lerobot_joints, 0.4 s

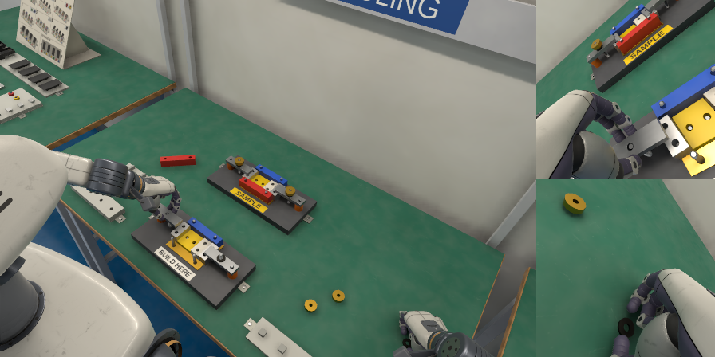R joints 86 92 -118 98 111 -26 -38, 435 -497 -5, 0 0 -100, 91 42 0, 17, tips 17 24 106, 17 69 107, 6 44 74, -10 41 66, -22 39 59. L joints 80 57 -97 129 42 -64 69, 472 159 82, -1 -1 -100, -97 26 0, 20, tips 15 -32 124, 24 -67 125, 6 -67 125, -11 -42 56, -22 -42 51. Torso joints 665. Base. Camera -2 -305 832, 66 25 -70, 40 -92 4
{"right_j1.pos": 86.2, "right_j2.pos": 92.4, "right_j3.pos": -117.5, "right_j4.pos": 97.8, "right_j5.pos": 110.9, "right_j6.pos": -25.5, "right_j7.pos": -38.0, "right_grip.pos": 17, "right_thumb_x.pos": 17.1, "right_thumb_y.pos": 24.5, "right_thumb_z.pos": 106.0, "right_index_x.pos": 17.4, "right_index_y.pos": 68.7, "right_index_z.pos": 106.8, "right_middle_x.pos": 6.2, "right_middle_y.pos": 43.7, "right_middle_z.pos": 73.8, "right_ring_x.pos": -10.2, "right_ring_y.pos": 40.6, "right_ring_z.pos": 65.7, "right_little_x.pos": -21.7, "right_little_y.pos": 39.4, "right_little_z.pos": 59.1, "left_j1.pos": 79.9, "left_j2.pos": 57.1, "left_j3.pos": -96.8, "left_j4.pos": 129.3, "left_j5.pos": 41.8, "left_j6.pos": -64.4, "left_j7.pos": 68.9, "left_grip.pos": 21, "left_thumb_x.pos": 14.6, "left_thumb_y.pos": -31.8, "left_thumb_z.pos": 124.4, "left_index_x.pos": 24.0, "left_index_y.pos": -66.7, "left_index_z.pos": 125.2, "left_middle_x.pos": 5.7, "left_middle_y.pos": -67.1, "left_middle_z.pos": 125.1, "left_ring_x.pos": -10.5, "left_ring_y.pos": -42.4, "left_ring_z.pos": 55.9, "left_little_x.pos": -22.0, "left_little_y.pos": -41.7, "left_little_z.pos": 50.7, "t1.pos": 665.2, "forward.pos": 0.0, "left.pos": 0.0, "turn_left.pos": 0.0}

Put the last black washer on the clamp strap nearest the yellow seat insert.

{"right_j1.pos": 86.1, "right_j2.pos": 92.3, "right_j3.pos": -117.7, "right_j4.pos": 97.6, "right_j5.pos": 111.2, "right_j6.pos": -25.4, "right_j7.pos": -38.3, "right_grip.pos": 18, "right_thumb_x.pos": 16.9, "right_thumb_y.pos": 24.1, "right_thumb_z.pos": 106.2, "right_index_x.pos": 16.4, "right_index_y.pos": 69.7, "right_index_z.pos": 108.8, "right_middle_x.pos": 6.2, "right_middle_y.pos": 43.8, "right_middle_z.pos": 73.9, "right_ring_x.pos": -10.3, "right_ring_y.pos": 40.4, "right_ring_z.pos": 65.3, "right_little_x.pos": -21.4, "right_little_y.pos": 39.3, "right_little_z.pos": 58.5, "left_j1.pos": 77.2, "left_j2.pos": 56.6, "left_j3.pos": -97.6, "left_j4.pos": 128.1, "left_j5.pos": 38.4, "left_j6.pos": -63.2, "left_j7.pos": 69.9, "left_grip.pos": 6, "left_thumb_x.pos": 17.7, "left_thumb_y.pos": -59.5, "left_thumb_z.pos": 112.9, "left_index_x.pos": 21.9, "left_index_y.pos": -52.0, "left_index_z.pos": 120.6, "left_middle_x.pos": 5.7, "left_middle_y.pos": -54.6, "left_middle_z.pos": 120.3, "left_ring_x.pos": -10.7, "left_ring_y.pos": -42.6, "left_ring_z.pos": 55.6, "left_little_x.pos": -21.6, "left_little_y.pos": -41.7, "left_little_z.pos": 50.6, "t1.pos": 665.1, "forward.pos": 0.0, "left.pos": 0.1, "turn_left.pos": 0.0}
